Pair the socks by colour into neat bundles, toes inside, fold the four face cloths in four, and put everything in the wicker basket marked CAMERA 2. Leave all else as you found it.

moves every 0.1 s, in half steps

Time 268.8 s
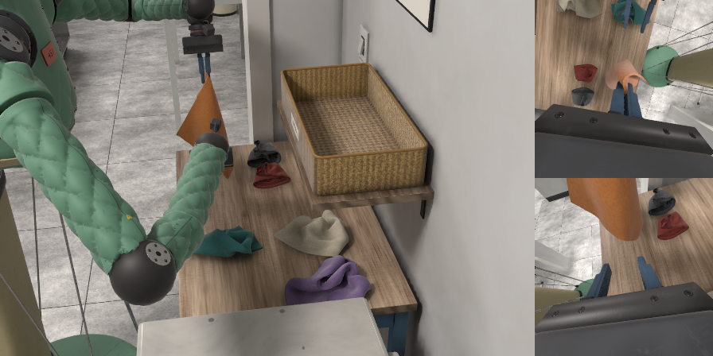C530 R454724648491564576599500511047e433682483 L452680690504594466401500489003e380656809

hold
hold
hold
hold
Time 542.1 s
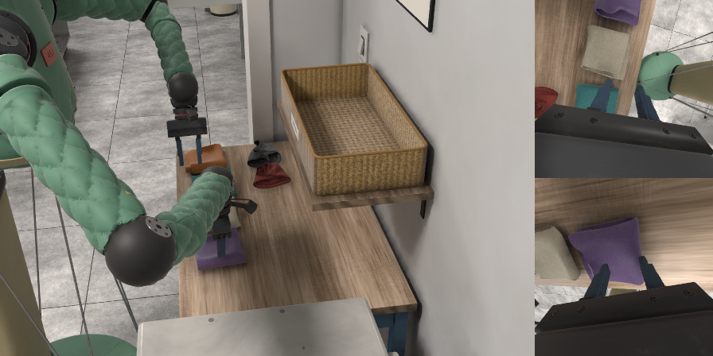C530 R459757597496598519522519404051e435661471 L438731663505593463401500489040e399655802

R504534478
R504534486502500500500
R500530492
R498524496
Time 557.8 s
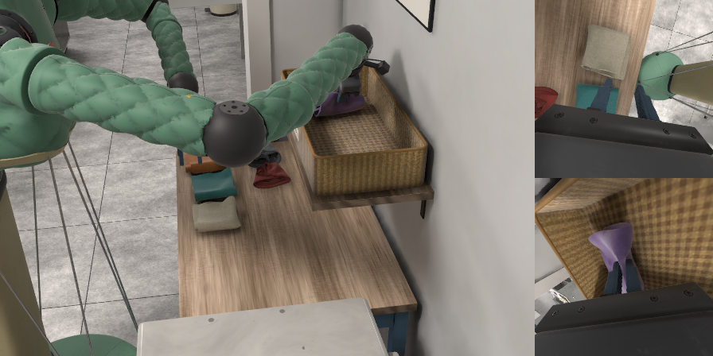C530 R542677644494585552510552415009e474629510 L438732664504593462401500489040e399655802

R500518482510500502500
R500520482510500502500
R500518484510500500500
R498520486510500500500
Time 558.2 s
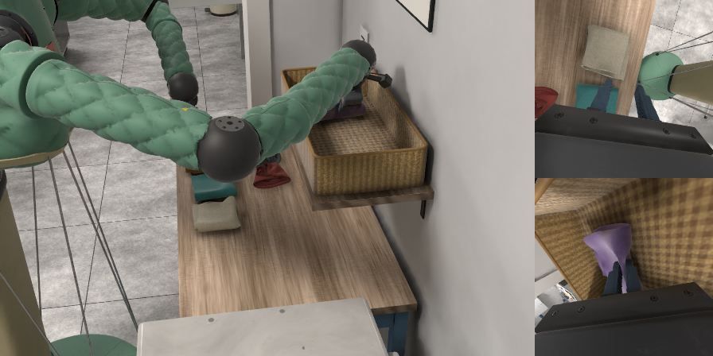C530 R542681641493581558509558419009e471634506 L438732664504593462401500489040e399655802

R498516488510500500500
R498516488508502500500
R498516488508502500500
R498516490508500502500
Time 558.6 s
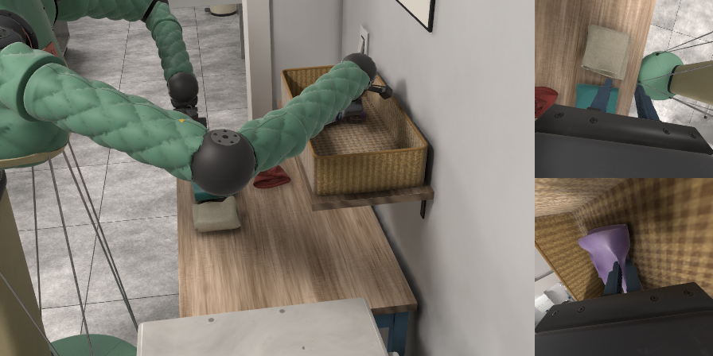C530 R542685639494578562508563423009e469639503 L438732664504593462401500489040e399655802

R498514492508500502500
R500510496
R498508498502500500500
hold
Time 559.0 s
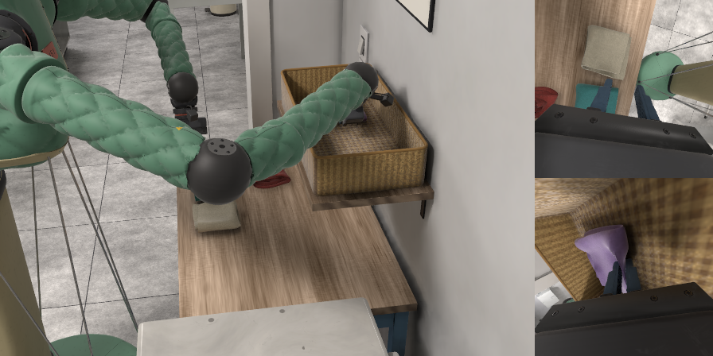C530 R542687638493575566508566426009e468642502 L438732664505593462401500489040e399655802

hold
hold
R498500498
R498496494
R498494488
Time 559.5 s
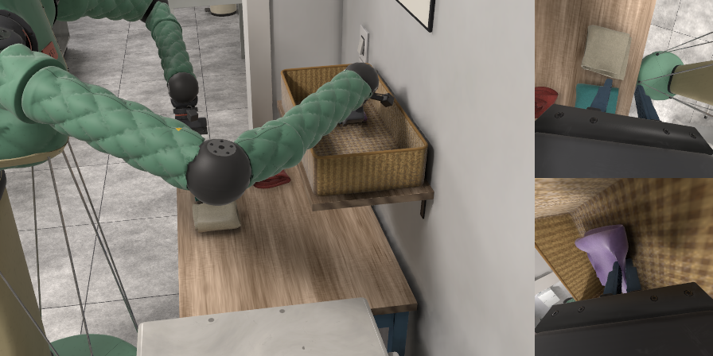C530 R543687638493575566508566426009e467642502 L438732664504593462401500489040e399655802

R498492482
R498494480
R500496478498500500500
R500498478e504494504
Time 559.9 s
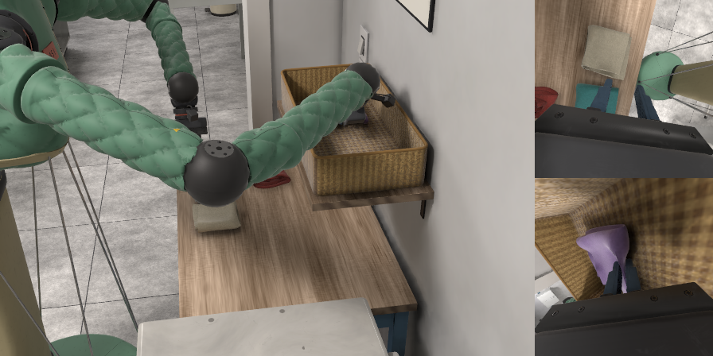C530 R543686634493575565508566425009e466642499 L438732664504593462401500489040e399655802

R500500480498500500500e504494504
R498502482e504500506
R498500488e504510510
R498500492
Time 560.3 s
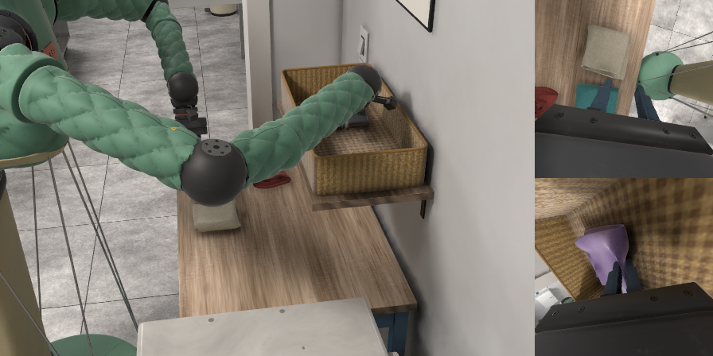C530 R543687631493576565508565425009e466640498 L438732664504593462401500489040e399655802

R498500496
hold
R498498498498500500500
R498498498498500498506
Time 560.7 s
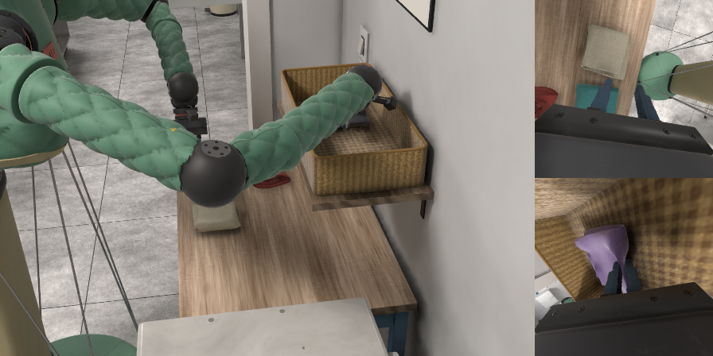C530 R543687631493576564508565424009e465641497 L438732664504593462401500489040e399655802

hold
R498498496498500500510
R498494496498500500505
R498490496500500500505
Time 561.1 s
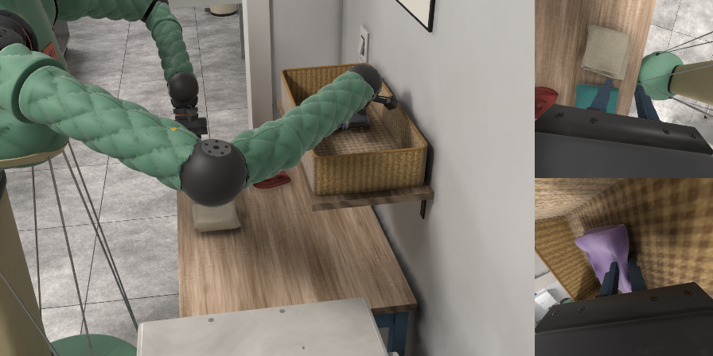C530 R543686630493577564508564424019e465640497 L438732664504593462401500489040e399655802

R496490496
R496490494500500500513
R498490490498500500500
R500490484496500500504
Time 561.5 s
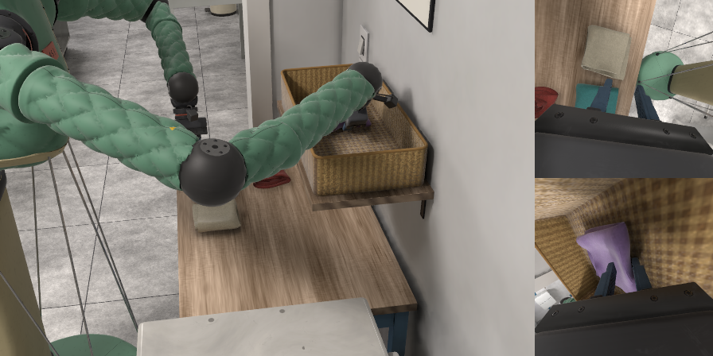C530 R543685629493577563508564423033e465639497 L438732664504593462401500489040e399655802

R500492478494500498500
R502492472494500498504
R502492470494500500500
R500490468494500500505
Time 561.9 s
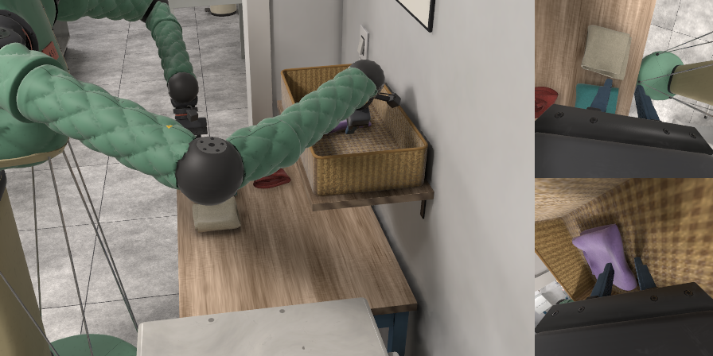C530 R544684623493580560508560420042e464637494 L438732664504593462401500489040e399655802

R500482470492500498500
R500474470490500498504
R498464474488500500500e510468506
R496454478486500500503
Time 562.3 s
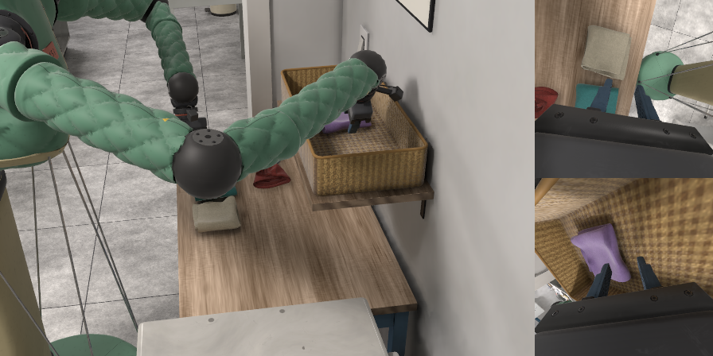C530 R544678617494584553509554416049e464632492 L438732664504593462401500489040e399655802

R492448486486500498500
R488448494486498498500
R484440498486500498500
R482440498488500498503
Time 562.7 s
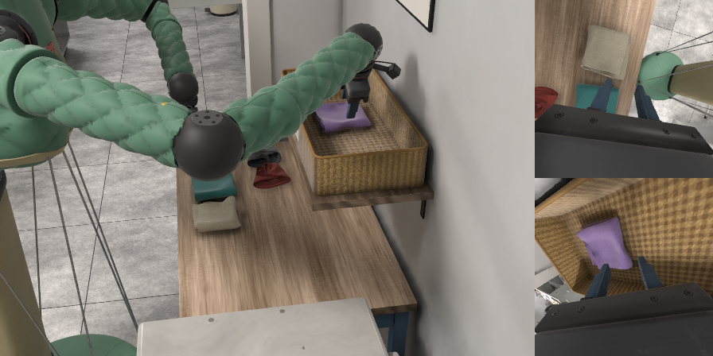C530 R542667616496589545510545411052e465624492 L438732664504593462401500489040e399655802

R480446498490500500500e512466514
R482460498492500500500
R490476500
hold
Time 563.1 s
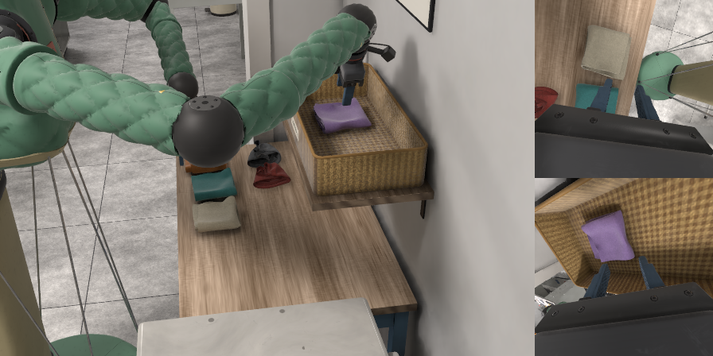C530 R540660616496591540510541409052e465617492 L438732664504593462401500489040e399655802

hold
hold
R484492498 L498496506
R468484498 L496494516
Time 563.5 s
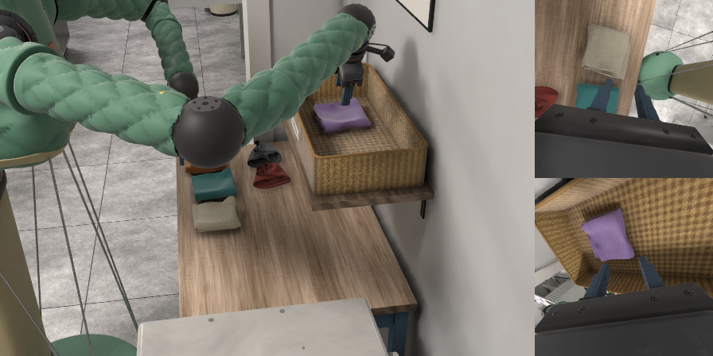C530 R538660616496591540510541409052e465617492 L438731665504593462401500489040e398655802

R450478500 L494490532
R436478502 L492488544
R428482502e490496486 L494488554
R426490504e490494486 L494488558500500500504
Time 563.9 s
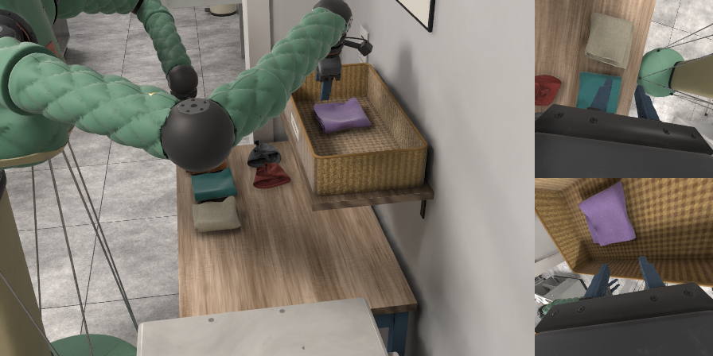C530 R525656616496591540510541409052e462616487 L437729675505593462401500489040e390649808

R424496504498500500500 L494488568
R420500506 L494490574500500500507e440456532
R416502508498498500500 L496490582498500500500e432450532
R414506508496498502500 L496490588498500500503e428450530
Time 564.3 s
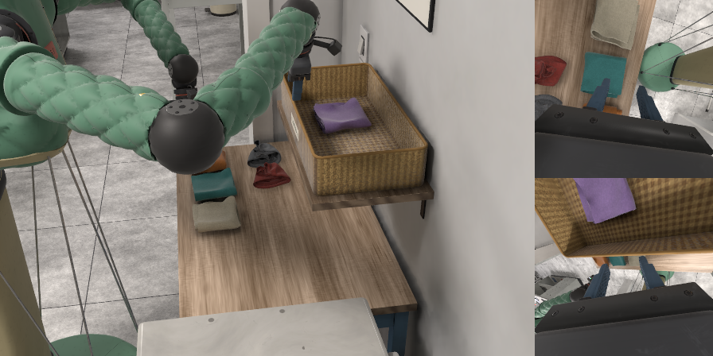C530 R508657618496592539510539408052e458614482 L436728691504592461401500489050e375640815

R420510510496500502500 L496492590
R430514510 L496492590500500500504
R436534510498500500500 L496492594498500500500
R444552510496500500500 L496492594498500500503
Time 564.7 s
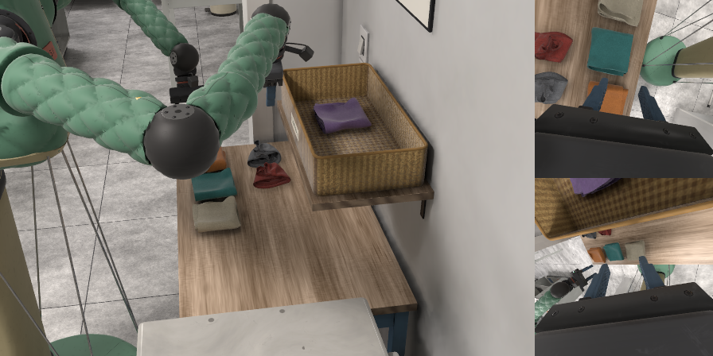C530 R493663621496593537510537408052e457616480 L436726712505592460401500489057e358630821

R446574514 L498494598
R450588514498500500500 L496494596500500500503
R454592512496500500500e510542518 L496494588
R456592512e510538518 L496496580500500500500
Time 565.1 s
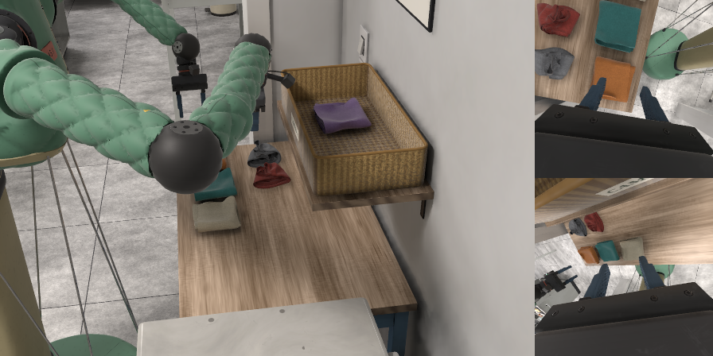C530 R483681624496594534510534407052e457624482 L435725732505591460401500489060e342622822

R456588512498500500500e510538520 L498498574
R456588512498500500500 L498498576498500500504
R460584512498500498500 L496498572
R462588512498500498500 L494500570
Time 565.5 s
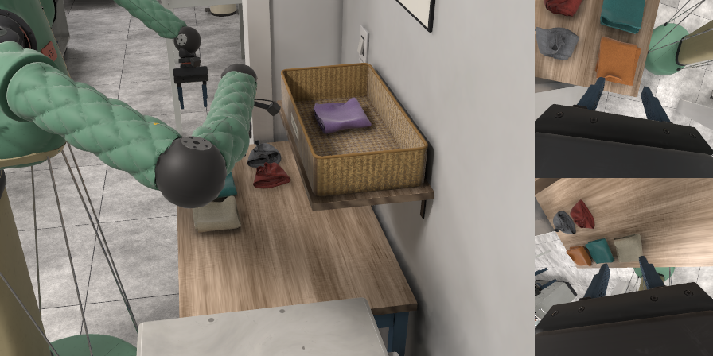C530 R475701627497594533510533406052e458633485 L435726748504591458401500489064e334617823

R462588510496500500500 L496500564
R464590510e508548526 L498500560500500498504
R466588510498500500500e506548526 L498500552
R468584510e504548526 L498500542500500500500
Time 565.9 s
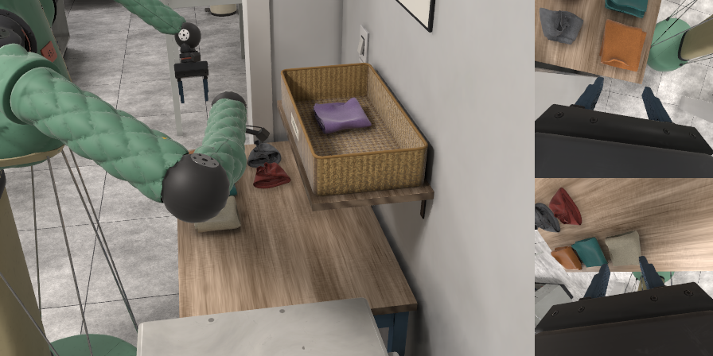C530 R468720630496595530510531405052e459643489 L434727761505591458401500489068e329614822

R470580508498500498500 L498498528
R472576506496500498500 L498498516
R474570504
R476566504498500500500 L498496500
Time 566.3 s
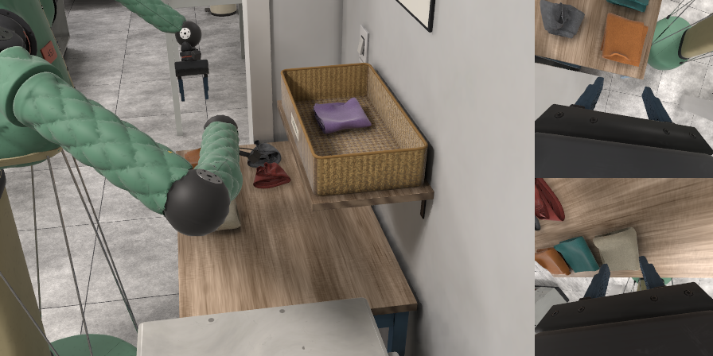C530 R462737632497596528510529405052e459653493 L434727764505591458401500489068e328613822

R478562504498500500500e502534524 L498496498
R478562504e504532526
R480558504498500498500
R484552502
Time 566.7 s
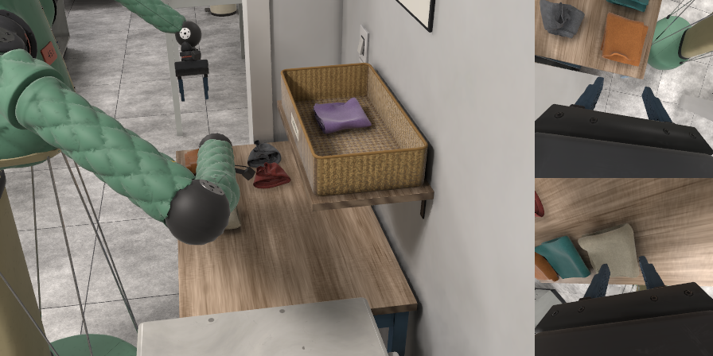C530 R458750633497596527511527404052e458661497 L434727764505591458401500489068e327614822

R488540500498500500500
R490528500498500500500
R494514500
hold
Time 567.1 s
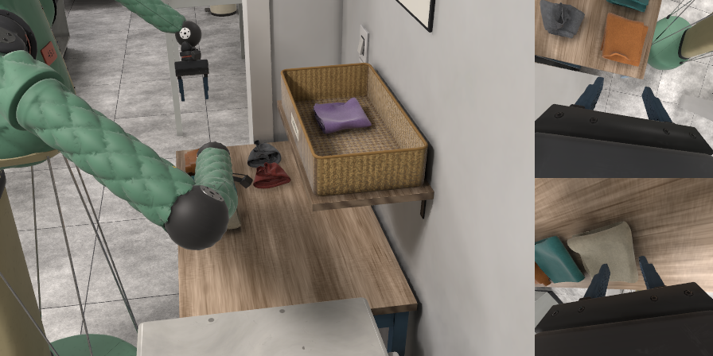C530 R457756634497597526511526404052e457665499 L434727764505591458401500489068e327614822

hold
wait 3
L500496496
L500496494
hold
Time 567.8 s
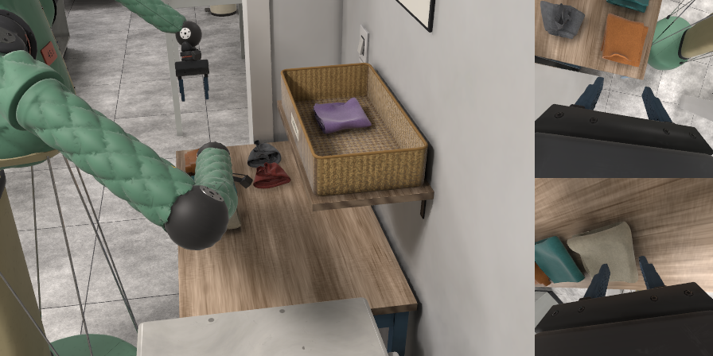C530 R457756633497597526511526404052e457665499 L435727763505591458401500489068e328614822

hold
hold
R498506498
R496518500
R494528500
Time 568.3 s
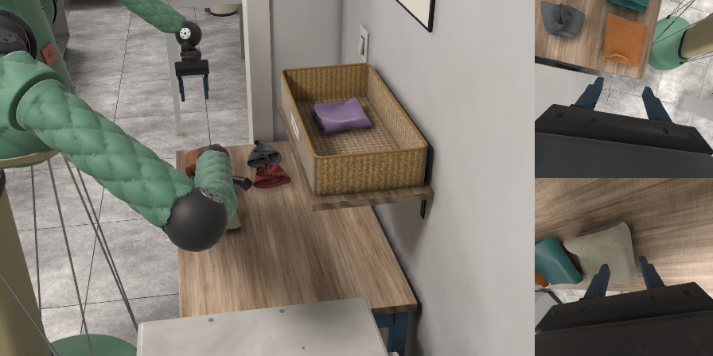C530 R456759634497597526510526404052e457666499 L435727763505591458401500489068e328614822

R494532500e502514516
R496532500
R498528498
R496520498
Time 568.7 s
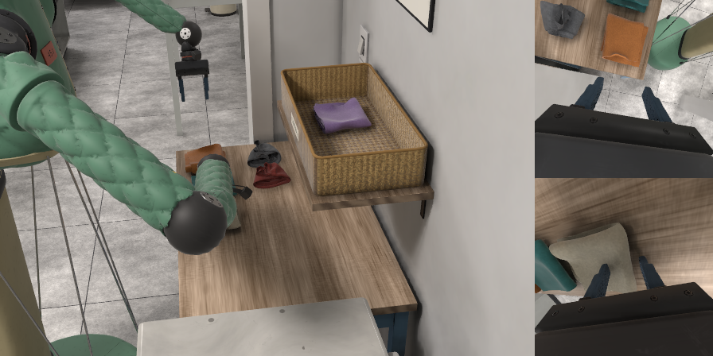C530 R456765634497597526510526404052e456669501 L435727764505591458401500489068e328614822

R498514498502500500495
R498508500504500500500
R498504504506500500491
R498502506510500500500
